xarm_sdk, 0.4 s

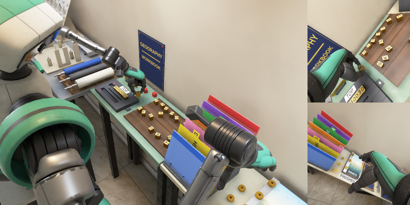R 380 -459 1093, 0 0 -100, 100 0 0, 96, tips 15 -12 123, 21 106 124, 4 106 125, -13 107 122, -28 104 102. L 494 176 882, 0 0 -100, -94 33 1, 6, tips 15 -33 124, 15 -62 125, 7 -44 64, -10 -41 57, -22 -40 52. Base. Camera 24 -621 1585, 44 63 -64, 82 -58 0
right.set_servo_cartesian([380.0, -459.5, 1092.6, -180.0, -0.1, 90.0])
right.set_gripper_position(850)
right.move_thumb(14.9, -12.0, 123.1)
right.move_index(21.1, 105.6, 124.2)
right.move_middle(3.9, 106.3, 125.3)
right.move_ring(-12.5, 106.7, 121.6)
right.move_little(-28.2, 104.4, 102.2)
left.set_servo_cartesian([494.2, 175.9, 881.7, 179.7, 0.2, -109.5])
left.set_gripper_position(49)
left.move_thumb(15.1, -32.6, 124.0)
left.move_index(15.3, -62.4, 125.0)
left.move_middle(6.6, -43.9, 64.0)
left.move_ring(-9.7, -41.2, 57.2)
left.move_little(-21.5, -40.5, 51.7)
base.move(0.0, 0.0, 0.0)

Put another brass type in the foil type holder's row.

right.set_servo_cartesian([379.9, -459.3, 1092.8, -180.0, 0.0, 90.0])
left.set_servo_cartesian([466.7, 296.6, 880.2, 179.0, 0.5, -94.9])
left.set_gripper_position(0)
left.move_thumb(16.2, -45.2, 120.1)
left.move_index(17.2, -49.8, 121.2)
left.move_middle(6.6, -44.4, 63.0)
left.move_ring(-10.7, -42.2, 56.3)
left.move_little(-21.3, -41.0, 51.2)
base.move(0.0, -0.1, 0.0)
